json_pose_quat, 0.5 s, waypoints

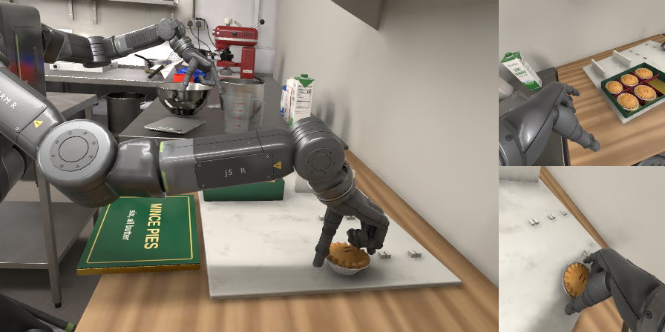R 644 -434 39, 0 0 -100, 98 20 0, 66, tips 15 -8 124, 15 102 125, 6 43 74, -10 41 66, -21 39 59. L 485 274 200, -7 -42 -91, -99 16 0, 72, tips 16 12 123, 16 -106 124, 6 -44 75, -10 -40 66, -22 -39 60. Base. Camera 333 -933 375, 24 91 -33, 97 -24 7
{"right": {"position": [0.644, -0.434, 0.039], "rotation": [0.001, -0.634, -0.773, 0.000], "gripper": 0.066, "thumb": [0.015, -0.008, 0.124], "index": [0.015, 0.102, 0.125], "middle": [0.006, 0.043, 0.074], "ring": [-0.010, 0.041, 0.066], "little": [-0.021, 0.039, 0.059]}, "left": {"position": [0.485, 0.274, 0.200], "rotation": [0.166, 0.634, -0.742, 0.140], "gripper": 0.072, "thumb": [0.016, 0.012, 0.123], "index": [0.016, -0.106, 0.124], "middle": [0.006, -0.044, 0.075], "ring": [-0.010, -0.040, 0.066], "little": [-0.022, -0.039, 0.060]}, "base": [0.000, 0.000, 0.000]}

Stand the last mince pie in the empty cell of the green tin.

{"right": {"position": [0.645, -0.434, 0.037], "gripper": 0.049, "thumb": [0.015, 0.005, 0.124], "index": [0.015, 0.088, 0.125], "middle": [0.006, 0.043, 0.073], "ring": [-0.010, 0.041, 0.065]}, "left": {"gripper": 0.071, "thumb": [0.015, 0.012, 0.123], "ring": [-0.010, -0.040, 0.067], "little": [-0.021, -0.039, 0.060]}}
